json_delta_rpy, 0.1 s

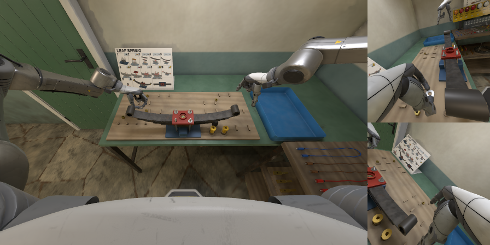R 569 -296 277, 0 0 -100, 94 34 0, 69, tips 9 -7 133, 16 109 135, 7 47 81, -11 43 71. L 621 253 144, -30 -19 -94, -48 88 -2, 6, tips 17 -35 122, 18 -68 124, 7 -47 72, -11 -45 64. Base. Head 0 55. Camera 128 0 690, 57 0 -82, 0 -100 0

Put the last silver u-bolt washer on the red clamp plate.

{"right": {"grip": 0.67}, "left": {"position": {"x": 0.4, "y": -4.3, "z": 15.5}, "rotation": {"roll": 0.1, "pitch": 0.0, "yaw": 1.0}, "grip": 0.00, "thumb": {"thumb_x": 0.0, "thumb_y": -1.0, "thumb_z": 0.1}, "index": {"index_x": 0.0, "index_y": 1.0, "index_z": 0.0}, "middle": {"middle_x": 0.0, "middle_y": -0.3, "middle_z": -1.3}}}
